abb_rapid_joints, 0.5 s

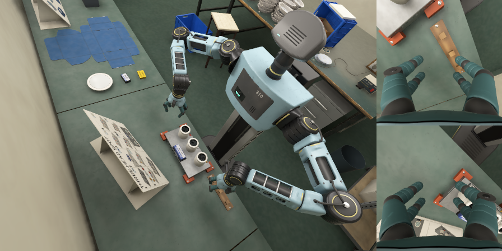R joints 57 65 -72 133 -107 90 118, 346 -204 123, 0 1 -100, -61 80 1, 58, tips 18 -38 130, 19 37 131, -19 37 131, -19 -38 131. L joints 102 71 -123 131 -102 71 -151, 348 250 102, 0 0 -100, -85 53 0, 58, tips 19 37 131, 19 -38 132, -19 -38 131, -19 37 131. Torso joints 730. Base. Camera 720 264 944, -40 -36 -84, -85 50 19
T_ROB_R: MoveAbsJ [57.4,65.0,-71.6,132.8,-107.2,89.8,118.2], vmax, fine, tool0;
T_ROB_R: g_MoveTo 58.3;
T_ROB_R: Set_thumb [18.5,-37.6,130.4];
T_ROB_R: Set_index [18.6,36.9,130.5];
T_ROB_R: Set_middle [-18.6,37.2,130.8];
T_ROB_R: Set_ring [-18.6,-37.5,131.0];
T_ROB_L: MoveAbsJ [102.4,70.5,-123.5,131.2,-101.8,71.0,-150.9], vmax, fine, tool0;
T_ROB_L: g_MoveTo 58.4;
T_ROB_L: Set_thumb [18.8,37.0,131.0];
T_ROB_L: Set_index [18.6,-37.6,131.5];
T_ROB_L: Set_middle [-18.6,-37.5,131.0];
T_ROB_L: Set_ring [-18.6,37.5,131.2];
Set_torso [729.7];
Set_base [0.0,0.0,0.0];

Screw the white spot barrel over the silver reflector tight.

T_ROB_R: MoveAbsJ [53.1,79.0,-71.2,130.0,-106.3,80.7,103.9], vmax, fine, tool0;
T_ROB_R: g_MoveTo 59.2;
T_ROB_R: Set_thumb [18.5,-37.8,130.4];
T_ROB_R: Set_index [18.6,37.2,130.5];
T_ROB_R: Set_middle [-18.6,38.0,130.8];
T_ROB_R: Set_ring [-18.6,-37.4,131.1];
T_ROB_L: MoveAbsJ [102.4,70.4,-123.5,131.1,-101.8,71.0,-150.8], vmax, fine, tool0;
T_ROB_L: g_MoveTo 58.2;
T_ROB_L: Set_thumb [18.8,37.7,131.3];
T_ROB_L: Set_index [18.6,-37.5,131.6];
T_ROB_L: Set_ring [-18.6,37.8,131.1];
